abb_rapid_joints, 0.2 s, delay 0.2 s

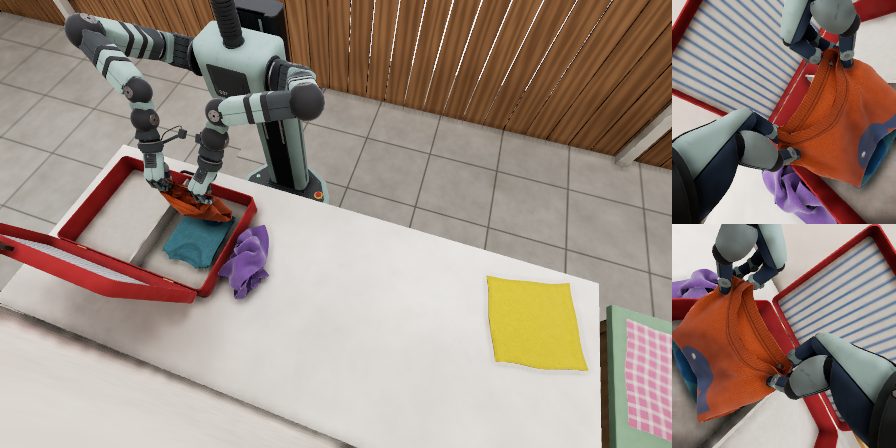R joints 132 19 61 109 50 2 -19, 505 -27 204, 0 1 -100, 93 36 0, 1, tips 12 27 105, 18 40 105, 5 42 106, -11 39 103. L joints 126 34 70 115 63 7 -23, 500 100 203, 0 0 -100, -96 26 0, 0, tips 14 -31 105, 18 -44 106, 7 -43 105, -11 -38 102. Torso joints 688. Base. Camera 900 672 1082, -45 -18 -87, -36 93 0
T_ROB_R: MoveAbsJ [132.1,19.3,60.9,109.1,49.8,1.5,-19.3], vmax, fine, tool0;
T_ROB_R: g_MoveTo 1.4;
T_ROB_R: Set_thumb [12.5,27.2,104.5];
T_ROB_R: Set_index [17.8,40.3,104.9];
T_ROB_R: Set_middle [5.3,42.2,105.7];
T_ROB_R: Set_ring [-10.5,38.5,102.5];
T_ROB_L: MoveAbsJ [126.3,34.1,69.9,115.5,62.5,6.7,-23.4], vmax, fine, tool0;
T_ROB_L: g_MoveTo 0.0;
T_ROB_L: Set_thumb [13.6,-31.1,104.6];
T_ROB_L: Set_index [18.2,-43.9,106.1];
T_ROB_L: Set_middle [6.6,-42.7,105.2];
T_ROB_L: Set_ring [-10.7,-38.0,101.9];
Set_torso [688.4];
Set_base [0.0,0.0,0.0];

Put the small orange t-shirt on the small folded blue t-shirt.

T_ROB_R: MoveAbsJ [127.0,15.7,58.2,101.0,47.5,-0.3,-23.5], vmax, fine, tool0;
T_ROB_R: g_MoveTo 0.0;
T_ROB_R: Set_thumb [16.5,57.1,90.7];
T_ROB_R: Set_index [15.5,23.0,95.9];
T_ROB_R: Set_middle [4.5,32.8,100.4];
T_ROB_R: Set_ring [-10.5,39.0,102.3];
T_ROB_L: MoveAbsJ [120.7,31.8,68.4,107.3,60.4,6.2,-29.6], vmax, fine, tool0;
T_ROB_L: Set_thumb [15.9,-59.9,90.3];
T_ROB_L: Set_index [15.7,-25.1,97.3];
T_ROB_L: Set_middle [4.1,-34.3,100.5];
T_ROB_L: Set_ring [-10.7,-38.1,102.2];
Set_base [0.0,-0.1,0.0];
